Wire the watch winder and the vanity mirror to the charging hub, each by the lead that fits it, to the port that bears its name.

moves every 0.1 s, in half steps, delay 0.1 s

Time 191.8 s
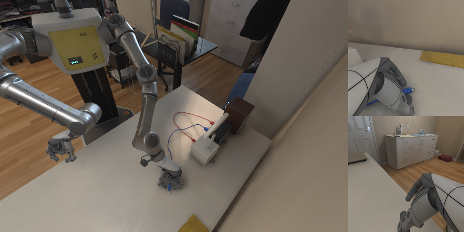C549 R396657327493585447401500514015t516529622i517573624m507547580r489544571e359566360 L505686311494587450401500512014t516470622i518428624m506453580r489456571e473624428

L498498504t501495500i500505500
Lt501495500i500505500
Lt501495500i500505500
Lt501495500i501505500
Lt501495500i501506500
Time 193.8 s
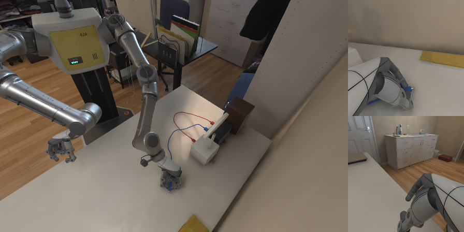C549 R396657327493585447401500514015t516529622i517573624m507547580r489544571e359566360 L505686311494587450401500512000t518460622i519438623m507452568r489455561e473624428

Lt501485494
Lt501486494
Lt500493497i501507497
Lt500500499i500501500r500501500
Lt500501500i500499500
hold
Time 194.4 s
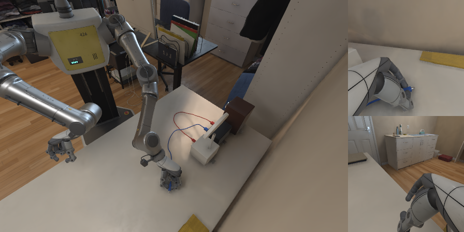C549 R396657327493585447401500514015t516529622i517573624m507547580r489544571e359566360 L505686311494587450401500512000t518461622i519438623m507452567r489453560e473624427

Lt500501500i500499499
hold
Lt499505500i499495500m500500501r500500501
Lt499506500i499493500m500501506r500502505
Li499495500m500502508r500501506
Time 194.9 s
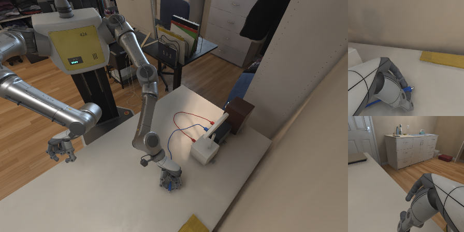C549 R396657327493585447401500514015t516529622i517573624m507547580r489544571e359566360 L505686311494587450401500512003t517463622i519435623m507452567r489454560e473624427

Li500498500m500502508r500501506
Lm500500506r500501506
Lm500499505r500501505
hold
hold
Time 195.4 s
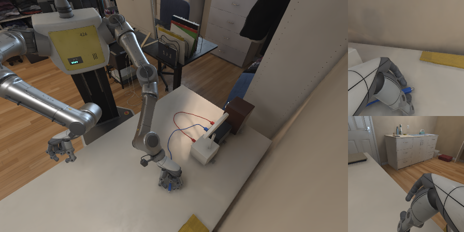C549 R396657327493585447401500514015t516529622i517573624m507547580r489544571e359566360 L505686311494587450401500512010t517468622i518430623m507453578r489456570e473624427

Lt500497500i500503500r500500501
L498498507t501496500i500504500
hold
Lt501496500i501504500
Lt501496500i501504500
Lt500496500i500504500
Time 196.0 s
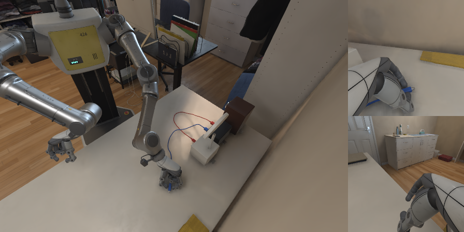C549 R396657327493585447401500514015t516529622i517573624m507547580r489544571e359566360 L505686311494587450401500512004t517464622i518434623m507453580r489456571e474624428

Lt501496500i500504500
Lt500499500i499500500
Lt501488495i502512494m500500498r500500498
Lt502477489i505523486m500500496r500500497
Lt504469483i507529479r500500497
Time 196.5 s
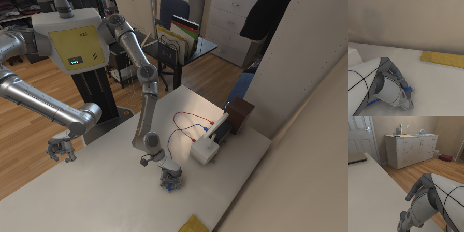C549 R396657327493585447401500514015t516529622i517573624m507547580r489544571e359566360 L505686311494587450401500512000t518460622i519438623m507453579r489456570e474624428

Lt504470484m500500497r500500497
Lt504468483i507529479m500500497r500500497
Lt504469483m500500497r500500497
Lt504469483m500500497r500500497
Lt504469483m500500497r500499497
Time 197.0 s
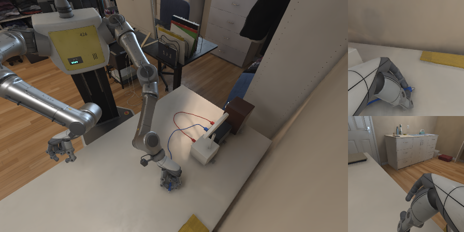C549 R396657327493585447401500514015t516529622i517573624m507547580r489544571e359566360 L504686311494587450401500512000t518459622i519438623m507453573r489456566e474624428

Lt504469483m500500497r500499497
L498486504t504469483m500500497r500499497
L496464508t504469482m500499497e513478500
L495444525500496500500t504469482r500499498e542462517
L492432556500492500500t504469482
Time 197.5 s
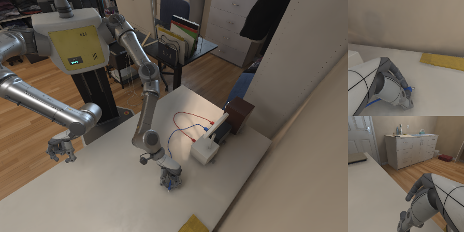C549 R396657327493585447401500514015t516529622i517573624m507547580r489544571e360566360 L504681312494587450401500512000t518459622i519438623m507452569r489455561e476621428

L488434585501490502500t504469482r500498499
L486444605501488502500t504469482e584468571
L487460617501484502500t504469482e573474570
L488472621501482502500t504469482e562484568
L494476622503480500500t503469482e552488566
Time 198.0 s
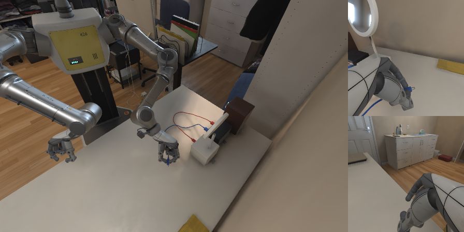C549 R396657327493585447401500514015t516529622i517573624m507547580r489544571e359566360 L502667336500586449400500500000t518459622i519438623m507452568r489453560e498612445

L504480624503478500500t503469482e547494570
L514482621501476502500t503469482e543494571
L524488620501474502500t503469482e539496572
L533488618503474500500t503469482e534492570
L541490616503474500500t503469482e533488574
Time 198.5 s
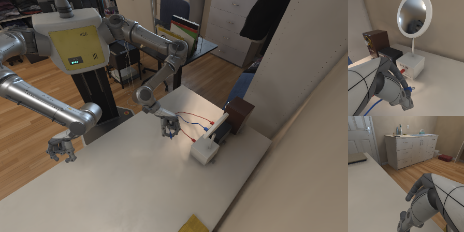C549 R396657327493585447401500514015t516529622i517573624m507547580r489544571e360566360 L505663367511586450402500479000t518459622i519438623m507452568r489453560e511609464

L549494613503474500500t503469482e530488577
L555496610503472500500t503469482e525492578
L561498608503472500500t503469482e521490576
L564498603501474502500t503469482e518486578
L570500601501474502500t503469482e514484577
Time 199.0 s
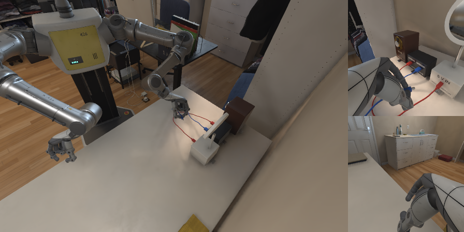C549 R396657327493585447401500514015t516529622i517573624m507547580r489544571e360567360 L520661396521586454410500457000t518459622i519438623m507452568r489453560e518606485

L575502597503474500500t503469482e510482572
L579504590502476499500t503469482e506482567
L586508585502478499500t503469482e504482564
L592510574500480500500t503469482e502486553
L599514566500480500500t503469482e498490545
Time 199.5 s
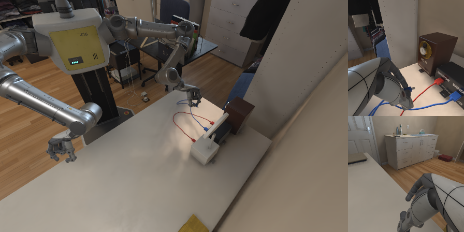C549 R397657327493585447401500514015t516529622i517573624m507547580r489544571e359567360 L542663419530587460421500439000t518459622i519438623m507452568r489453560e521600506

L600516549500482500500t503469482e499496524
L602522533502486499500t503469482
L589524510502490499500t503469482
L565518491500492497500t503469482
L536512484t503469482
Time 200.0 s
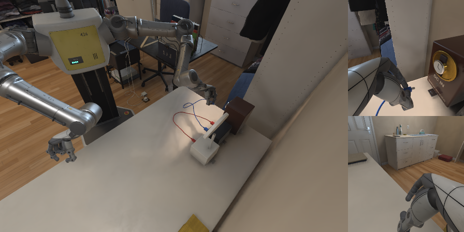C549 R397657327493585447401500514015t516529622i517573624m507547580r489544571e359567360 L567669428534587465429500429000t518459622i519438623m507452568r489453560e521600512

L511504488t503469482
L499498496t503469482
Lt503469482
Lt503469482
Lt503469482
Lt503469482
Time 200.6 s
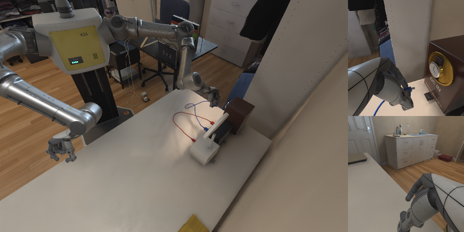C549 R397657327493585447401500514015t516529622i517573624m507547580r489544571e359567360 L571670426536587465430500429000t518459622i519438623m507452568r489453560e521602509

L497498497t503469482
L496498495t503469482
L497498497t503469482
Lt503469482
Lt503469482
Lt503469482
L499500498498500501500t503469482
L505506493t503469482
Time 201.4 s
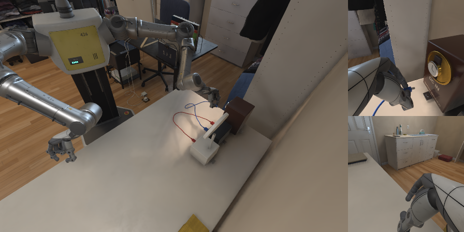C549 R397657327492585447401500514015t516529622i517573624m507547580r489544571e359567360 L571671426536587465430500429000t518459622i519438623m507452568r489453560e521603509

L510512487497498500500t503469482
L518516480497498500500t503469482
L522518477494498499500t503469482
L522516477t503469482e498516466
L521510478497498500500t503469482
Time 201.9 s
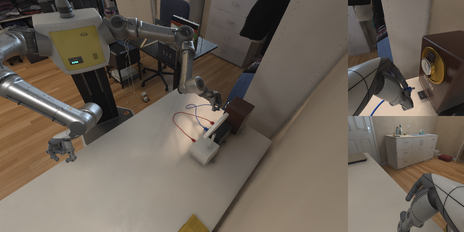C549 R397657327493585447401500514015t516529622i517573624m507547580r489544571e359567360 L575675421536586463431497428000t518459622i519438623m507452568r489453560e520607503

L518504480t503469482
L513500484t503469482
L510496490499500498500t503469482
L506494492t502469482
L506496492t502469482
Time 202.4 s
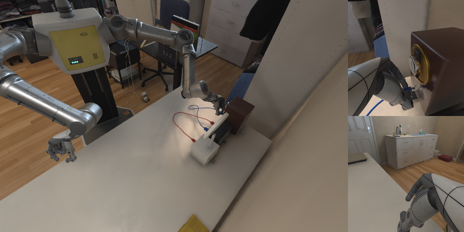C549 R397657327493585447401500514015t516529622i517573624m507547580r489544571e359567360 L580677416536586463431497427000t518459622i519438623m507452568r489453560e520609499

L505496491t502469482
L507496489t502469482
L510496490t502469482
L511496488t502469482
L510498487t502469482
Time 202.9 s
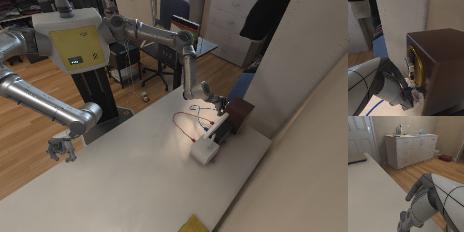C549 R396657327493585447401500514015t516529622i517573624m507547580r489544571e360567360 L582677415536586463432497427000t518459622i519438623m507452568r489453560e520610496

L507500489t502469482
L508498491t504469482
Lt504469482
Lt504469482
Lt504469482
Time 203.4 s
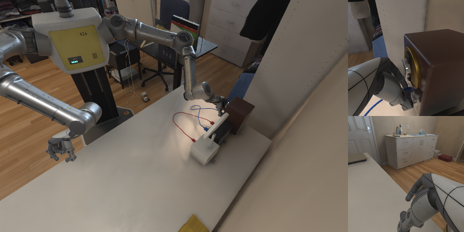C549 R396656327493585447401500514015t516529622i517573624m507547580r489544571e360567360 L582676414536586463432497427000t518459622i519438623m507452568r489453560e519610495

Lt504469482
L505498493t502482492i504518490
L500498497500500500500t500498499i500502499
L498496501t500501500i500499500
hold
Lt500501500i500499500
L496498501t500501500
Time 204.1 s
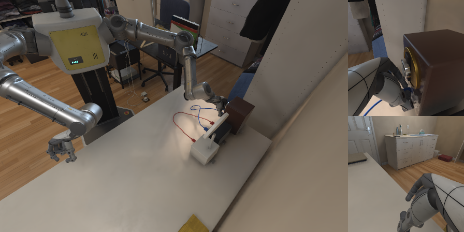C549 R397657327492585447401500514015t516529622i517573624m507547580r489544571e360567360 L583676414536586463432497427001t518461622i519436623m507452568r489453560e520610495

Lt499505500i499496500
Lt499509500i499491500m500501505r500502505
L492488506t499509500i499491500m500502508r500503507
L481470515i499495500m500502508r500503507
L470448530i500499500m499500507r500501506e507464531
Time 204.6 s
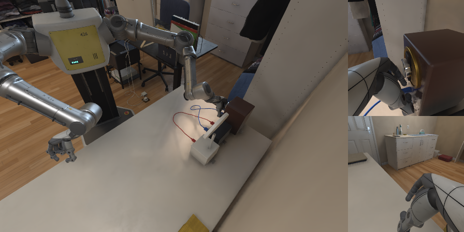C549 R397657327492585447401500514015t516529622i517573624m507547580r489544571e359567360 L582676414536586463432497427012t517469622i518428623m507453573r489455564e520609496

L456426544
L444412554r500500503
L436406561
L433404563503500500500m500500501
L431406564
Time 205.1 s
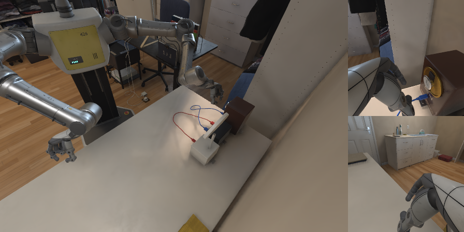C549 R396657327492585447401500514015t516529622i517573624m507547580r489544571e360566360 L571658425536585462432497427015t516471622i518427623m506453579r489456571e521597511

L430406566503500500500e487436563
L428406567e483438564
L428410567503500500500e478440562
L433414566
L439424558
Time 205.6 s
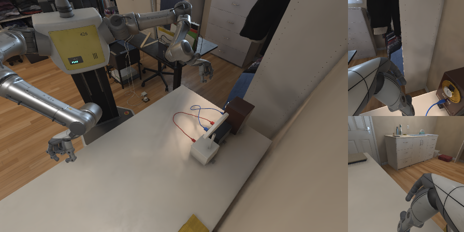C549 R396657327492585447401500514015t516529622i517573624m507547580r489544571e360567360 L553634442537585463431499427015t516471622i518427623m506453580r489456571e517580529

L452440545
L467462530503500500500
L484482516
hold
hold
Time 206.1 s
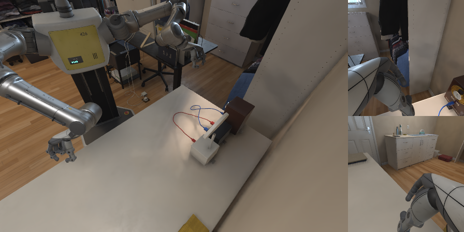C549 R396657327492585447401500514015t516529622i517573624m507547580r489544571e360567360 L543622453537586464431500427015t516471622i518427623m506453580r489456571e512572539

L497496500
hold
hold
L497496503
hold
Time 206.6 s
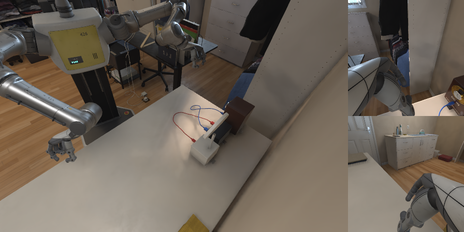C549 R397657327493585447401500514015t516529622i517573624m507547580r489544571e360567360 L543621453537586465431500427015t516471622i518427623m506453580r489456571e512572539

hold
hold
L497496500
hold
hold
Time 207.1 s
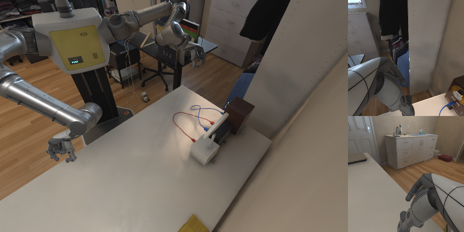C549 R397657327493585447401500514015t516529622i517573624m507547580r489544571e360567360 L543621453537586465431500427015t516471622i518427623m506453580r489456571e512572539

done
